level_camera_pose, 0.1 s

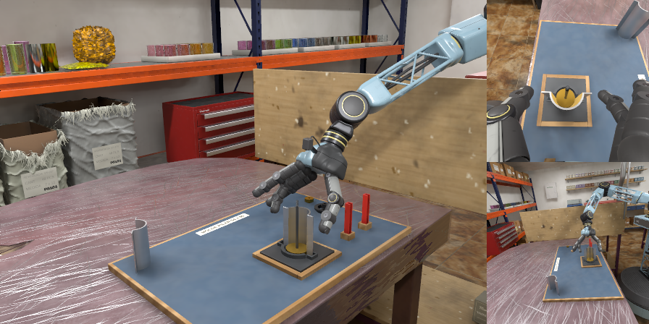R 115 398 909, -49 76 -43, -67 -2 74, 123, tips 0 -77 177, 30 118 163, 0 69 178, -30 117 163. Base. Camera 523, -1 29 96, 100 3 0
R529599477451576457433498574123t500500500i500500500m500500500r500500500 B500500500

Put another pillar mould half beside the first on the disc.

R529596477451576457433498574111t500509499i500508493m500496500r500508494
